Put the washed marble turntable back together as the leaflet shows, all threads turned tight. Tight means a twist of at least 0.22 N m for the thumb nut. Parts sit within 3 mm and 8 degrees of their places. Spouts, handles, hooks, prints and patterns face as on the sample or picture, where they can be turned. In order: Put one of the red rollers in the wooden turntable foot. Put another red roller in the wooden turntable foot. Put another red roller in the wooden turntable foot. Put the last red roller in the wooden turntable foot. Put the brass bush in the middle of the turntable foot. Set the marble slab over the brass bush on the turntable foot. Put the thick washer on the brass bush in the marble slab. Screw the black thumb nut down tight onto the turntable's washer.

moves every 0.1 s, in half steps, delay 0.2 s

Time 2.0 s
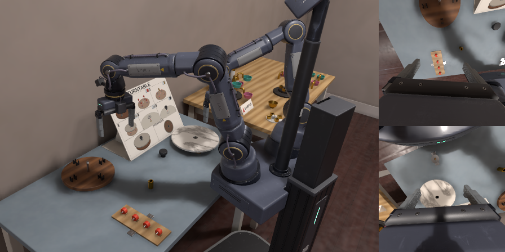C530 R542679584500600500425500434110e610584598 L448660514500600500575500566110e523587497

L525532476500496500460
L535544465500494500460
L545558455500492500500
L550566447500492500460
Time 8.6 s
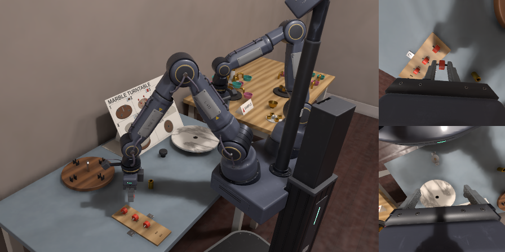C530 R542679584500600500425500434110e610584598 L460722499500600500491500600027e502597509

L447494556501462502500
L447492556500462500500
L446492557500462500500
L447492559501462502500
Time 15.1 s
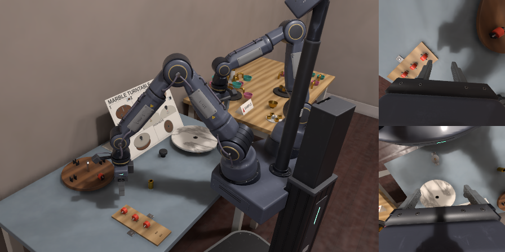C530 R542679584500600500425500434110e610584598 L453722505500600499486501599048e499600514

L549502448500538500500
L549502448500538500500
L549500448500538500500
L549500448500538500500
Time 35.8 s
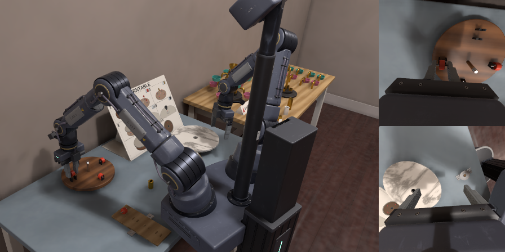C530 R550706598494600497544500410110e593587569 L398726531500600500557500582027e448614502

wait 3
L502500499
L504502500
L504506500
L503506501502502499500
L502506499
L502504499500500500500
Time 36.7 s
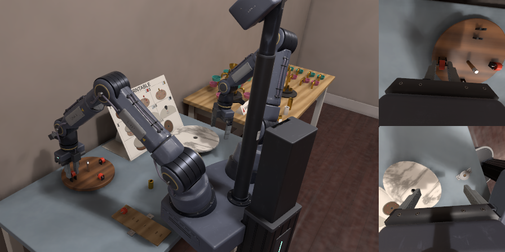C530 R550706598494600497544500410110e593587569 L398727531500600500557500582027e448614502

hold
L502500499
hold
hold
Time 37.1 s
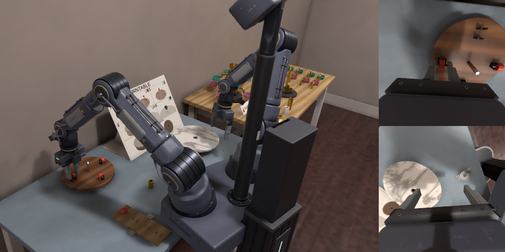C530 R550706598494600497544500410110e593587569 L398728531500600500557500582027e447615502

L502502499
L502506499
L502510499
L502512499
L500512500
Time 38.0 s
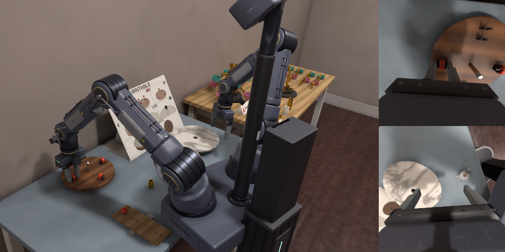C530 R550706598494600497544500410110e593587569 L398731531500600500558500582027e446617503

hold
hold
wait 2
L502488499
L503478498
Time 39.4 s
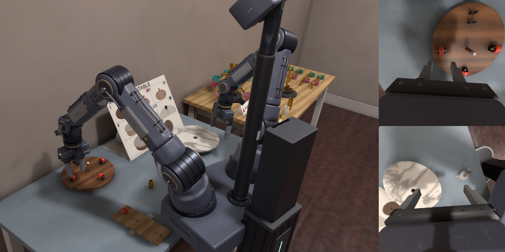C530 R550706598494600496544499410110e593587569 L404721527499600501570500571045e452607496

L551500464504538502500
L549502465504538502500
L549502465503538501500
L550500467503538501500
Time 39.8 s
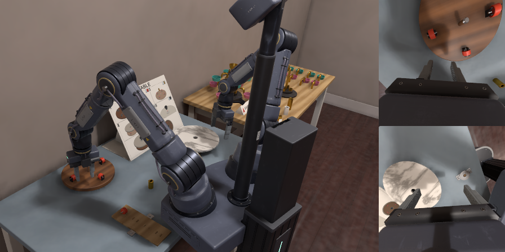C530 R550706598494600496544499410110e593587570 L415721520498600505587500548045e455601487

L552500466504538500500
L552500466504538500500
L551502464504538500500
L550502467504538500500
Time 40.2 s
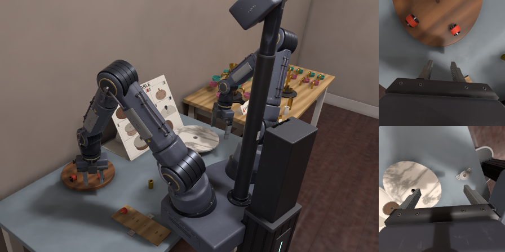C530 R550706598494600496544499410110e593587570 L425721513498600508598500522045e457597479

L552500466504538500500
L552500466504538500500
L552500466504538500500
L551502464504538500500
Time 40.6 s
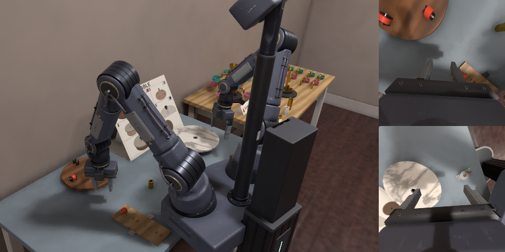C530 R550706598494600496544499410110e593587570 L434722507501599511600500497045e459595471

L551502464503538498500
L552502466503538498500
L549506470503534498500
L541512472503530498500
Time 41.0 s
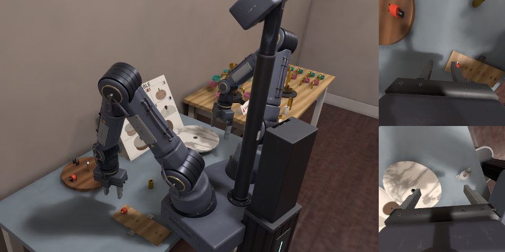C530 R550706598494600496544499410110e593587570 L446722498505599513594500466045e461593463

L531520478503522498500
L520522486502514499500
L510520494
L505516497500502500500
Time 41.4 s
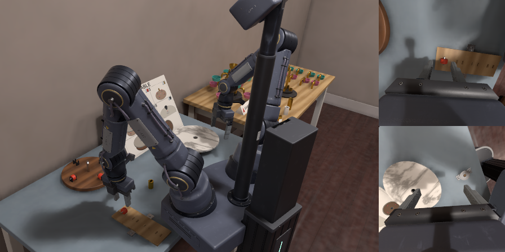C530 R550706598494600496544499410110e593587570 L455725493509598515584500446045e461594459

hold
L501502497
hold
hold
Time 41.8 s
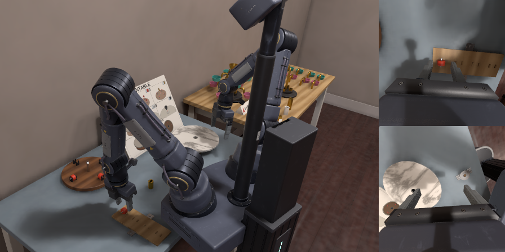C530 R550706598494600496544499410110e593587570 L456729492510598514583500444045e457596461

L500506500
L499514498
L499524498500502500500
L499528498
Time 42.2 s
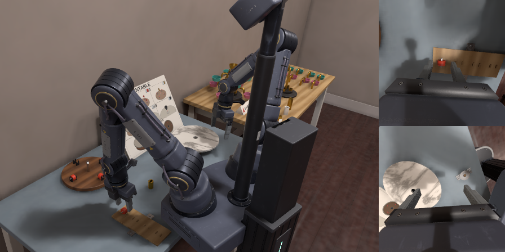C530 R550706598494600497544500410110e593587570 L456730492510598514583500444045e457597461

L500524500
L501514497
hold
L502500499
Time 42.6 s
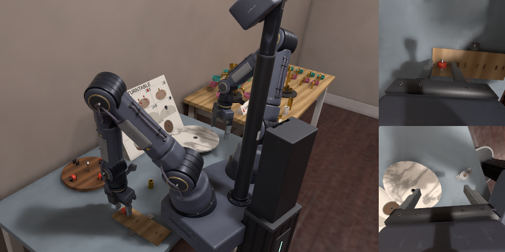C530 R550706598494600497544499410110e593587570 L456735492510598514582500443045e451601465

hold
L500500500500500500460
L500500500500500500460
L502498499500500500460
L502498499500500500462
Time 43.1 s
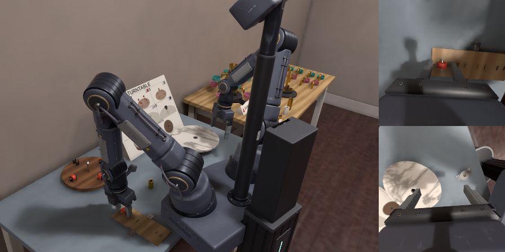C530 R550706598494600497544500410110e593587570 L456735492510598514582500443045e450602465

hold
hold
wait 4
L502490499
L500476500
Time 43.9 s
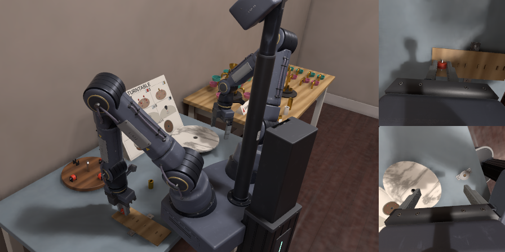C530 R550706598494600497544500410110e593587570 L456735492510598514582500443023e450602465

L497460502500496500500
L492448507500492500500
L483440519500484500500
L473440529500476500500
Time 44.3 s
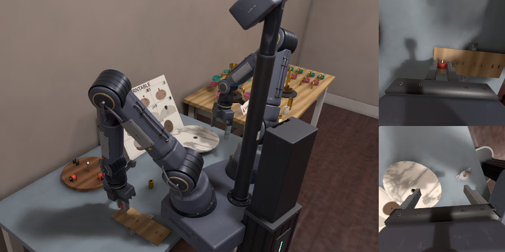C530 R550706598494600497544500410110e593587570 L455731492510598514583500444023e455598462

L461454541500468500500
L454468549500464500500
L448484555500464500500e492502534
L446492558501462502500
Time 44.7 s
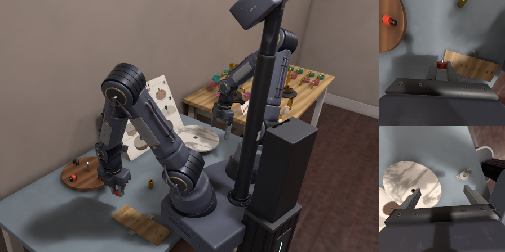C530 R550706598494600497544500410110e593587570 L448719500507599516592500462023e464592459

L446496558501462502500
L446496558500462500500
L444496559500462500500
L444496559501462502500
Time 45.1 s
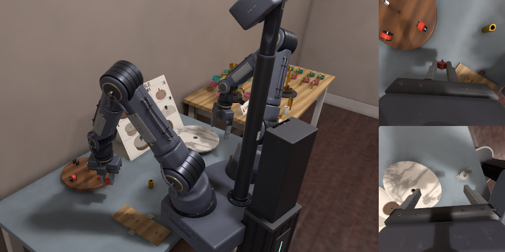C530 R550706598494600497544500410110e593587570 L436717512502599517599500489023e462593467

L446496558501462502500
L444496559500460500500
L446496558500462500500
L444496559501462502500
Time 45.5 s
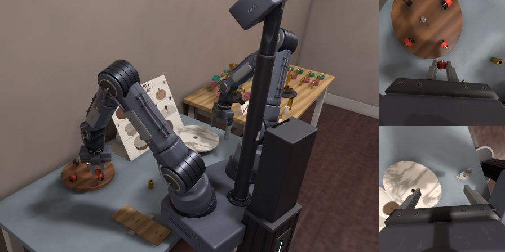C530 R550706598494600497544500410110e593587569 L424716525497599517598500517023e458596478

L444496559501462502500
L446496558501462502500
L444496559501462502500
L444496559500462500500
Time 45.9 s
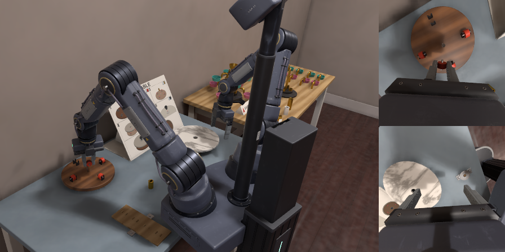C530 R550706598494600497544500410110e593587569 L412716538493599515590500544023e455601489

L446500558500462500500
L450506554501462502500
L455516546501464502500
L462528538501470502500
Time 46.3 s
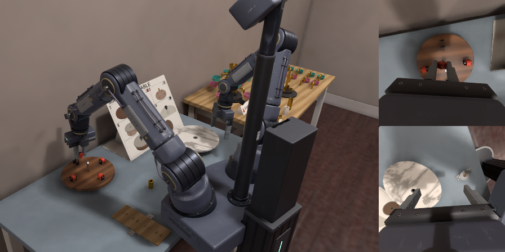C530 R550706598494600497544500410110e593587569 L401716551489599512574500567023e454608501

L475536526501480502500
L486538512501488502500
L495530503500494500500
L498518501
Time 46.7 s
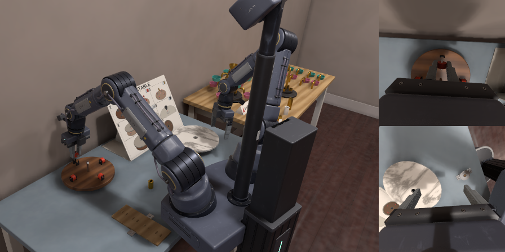C530 R550706598494600497544500410110e594587569 L393722558486599510559500580023e451618511

hold
hold
L502498496
hold
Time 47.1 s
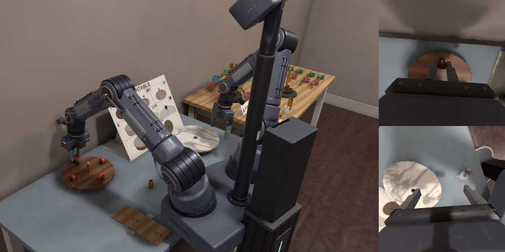C530 R550706598494600497544500410110e594587569 L393726559486599510558500582023e450621513

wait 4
L502500499
L502502499
L502506499
L502508499
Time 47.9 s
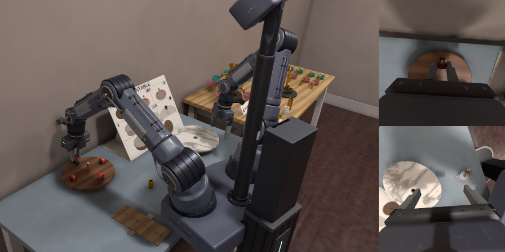C530 R550706598494600496544500410110e594587569 L393726558486599510558500581023e450621513

L502506499
L501504497
L501502497
hold
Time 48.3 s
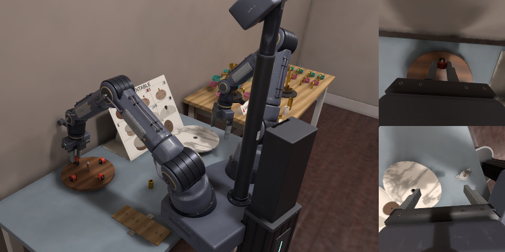C530 R550706598494600496544500410110e594587569 L393728559486599510558500581023e450622514

hold
hold
L502502499
L502506499
L502510499
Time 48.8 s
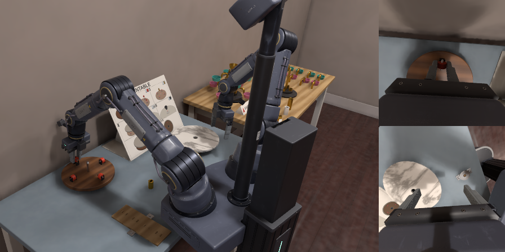C530 R550706598494600497544500410110e594587569 L393728558486599510558500581023e450622514

L499512498
L499510498
L502506499503500501515
L502504499
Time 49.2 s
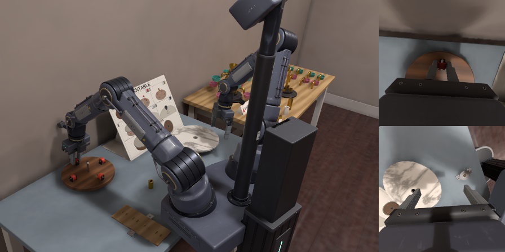C530 R550706598494600497544500410110e594587569 L393730558486599509558500581023e449623514

L502500499500500500500
hold
hold
hold
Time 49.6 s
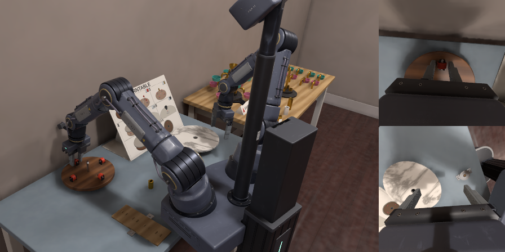C530 R550706598494600497544500410110e594587569 L393732558486598510558500582032e449624514

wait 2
L501490497
L501478497
L505460497500502500500
L514446497499506498508
L532444491499512498500
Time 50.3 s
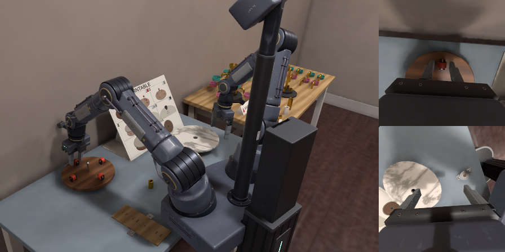C530 R550706598494600496544499410110e594587569 L393730558486598510558500582038e449623514

L552450482498520497500
L574464476496528498500
L590482472495532496500
L601496470495534496500
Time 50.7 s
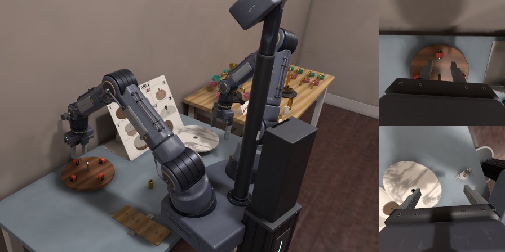C530 R550706598494600496544499410110e594587569 L399719557488599511565500576046e453613509

L606502467495536496500
L606504465495536496500
L605506466494536497500
L605506466494536497500
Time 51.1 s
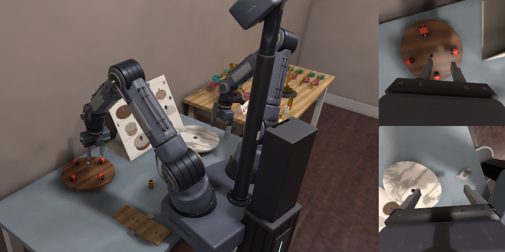C530 R550706598494600496544499410110e593587569 L420717551493599510582500558046e460603503

L605506466494536497500
L605504466494536497500
L605504466494534497500e537478500
L603506467495534499500
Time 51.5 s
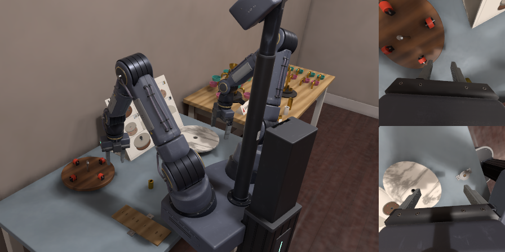C530 R550706598494600496544499410110e593587569 L442718544497600507594500534046e466597499

L603508467495534499500
L591512469495532499500
L579516473495528499500
L558522481497520499500
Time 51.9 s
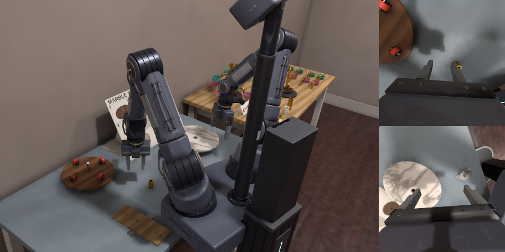C530 R550706598494600496544499410110e593587570 L464720537499600503600500509046e475592499

L534524487497512499500
L517520493
L507516496
hold
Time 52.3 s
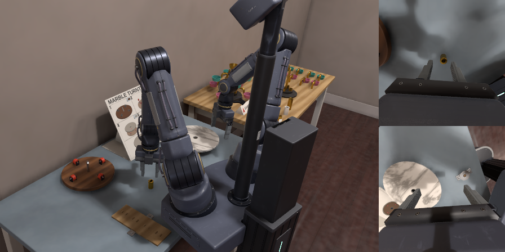C530 R550706598494600496544499410110e593587570 L476724533500600500600500493046e479593504

hold
hold
L499508498
L501516497
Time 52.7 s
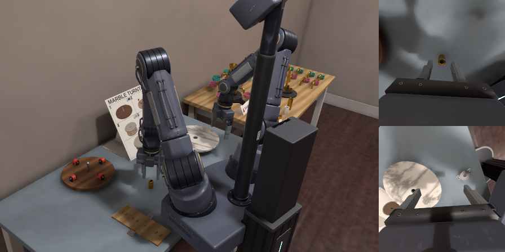C530 R550706598494600496544500410110e593587570 L477726533500600500600500493046e479594507

L501526497
L501532497
L501526497
L501516497
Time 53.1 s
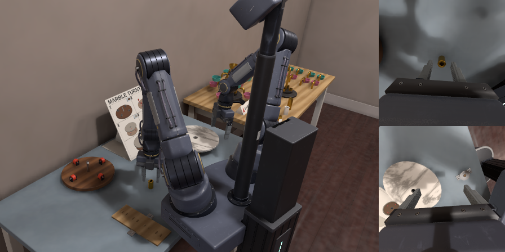C530 R550706598494600496544500410110e593587570 L477730532500600500600500493046e479596510

hold
hold
hold
L502498499501500502460
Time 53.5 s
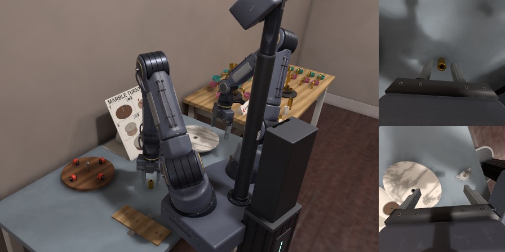C530 R550706598494600496544500410110e593587570 L477734532500600500600500493046e478599514

L502500499500500500460
L501500497500500500460
hold
L499498498500500500470
hold
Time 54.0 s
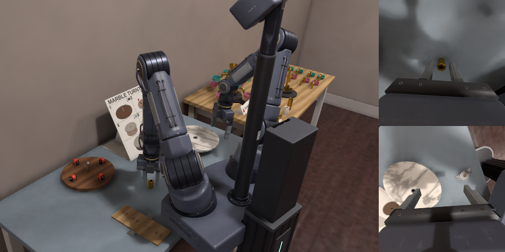C530 R550706598494600496544499410110e593587570 L477734532500600500600500493030e479599515

hold
hold
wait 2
L502488499
L499478498
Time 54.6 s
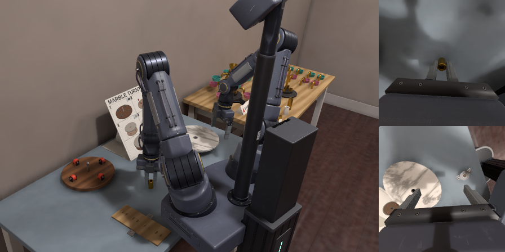C530 R550706598494600496544499410110e593587570 L477734532500600499600500493021e479599514

L491464500
L479452503
L456448507
L433454513
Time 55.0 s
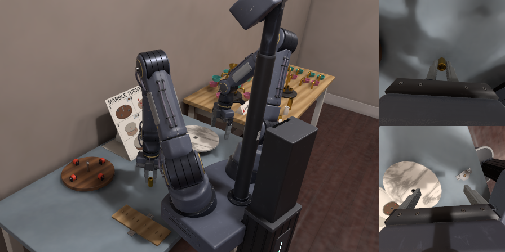C530 R550706598494600496544499410110e593587570 L476730533500600500600500493021e479596510

L413464517
L399470521
L395474521
L395474521
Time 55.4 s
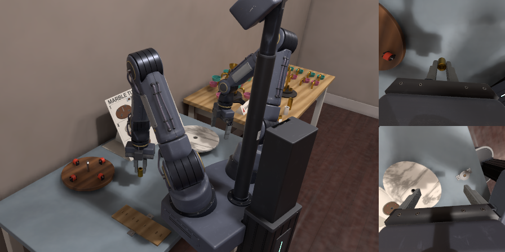C530 R550706598494600496544500410110e593587570 L466721535500600500600500493021e472593499

L396474523
L394474524
L396474523
L396476520
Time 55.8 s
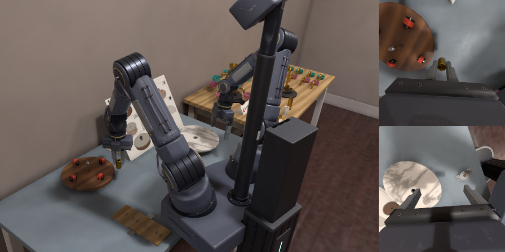C530 R550706598494600497544500410110e593587570 L440715540500600499600499493021e464597495

L405482519
L418492517
L438504512
L461512508
